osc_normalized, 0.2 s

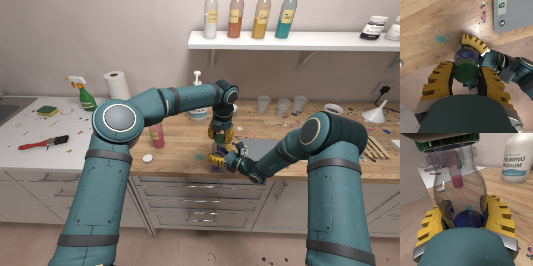R 626 -42 997, 56 82 -7, 83 -56 0, 52. L 617 -57 1096, 0 0 -100, -45 -89 0, 41. Camera 93 3 1584, 74 3 -67, 4 -100 0

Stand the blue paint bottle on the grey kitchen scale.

[0.000, 0.000, 0.000, 0.000, 0.000, 0.000, 0.03, -0.003, 0.003, 0.000, 0.000, 0.000, 0.000, -0.47]
